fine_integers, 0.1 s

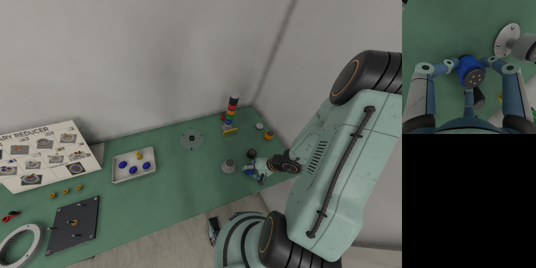R 275 -116 26, 27 32 -91, 89 29 36, 45, tips 0 -29 145, 26 15 145, -27 16 146. Base. Camera 44 198 748, 58 -10 -81, -17 -99 0
27452,-11590,2569,17290,24932,6577,4476,0,-2939,14504,2623,1514,14542,-2689,1632,14574,0,0,0

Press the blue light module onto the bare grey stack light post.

27512,-11595,3533,17276,24931,6620,2992,0,-789,13532,-360,-179,12959,304,-208,12868,-11,1,0
